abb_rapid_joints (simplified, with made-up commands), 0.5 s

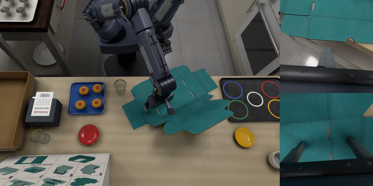R joints -37 61 -36 69 14 61 0, 571 -51 15, 1 0 -100, 15 -99 0, 109. L joints -34 42 8 140 -112 54 153, 368 70 -3, 66 10 -74, 14 -99 -1, 0. Torso joints 481. Base. Camera 834 -274 875, -37 17 -91, 32 94 5
T_ROB_R: MoveAbsJ [-36.7,61.1,-36.3,69.2,13.6,61.5,-0.2], v10, fine, tool0;
T_ROB_R: g_MoveTo 109.5;
T_ROB_L: MoveAbsJ [-34.1,42.4,8.0,140.2,-112.0,54.4,152.7], v10, fine, tool0;
T_ROB_L: g_MoveTo 0.0;
Set_torso [480.6];
Set_base [0.0,0.0,0.0];

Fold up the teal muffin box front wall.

T_ROB_R: MoveAbsJ [-36.3,61.8,-36.1,69.3,13.8,60.7,-0.4], v10, fine, tool0;
T_ROB_R: g_MoveTo 110.0;
T_ROB_L: MoveAbsJ [-34.1,45.4,5.9,139.3,-119.2,61.2,158.0], v60, fine, tool0;
Set_torso [479.6];
Set_base [-0.1,-0.2,0.0];
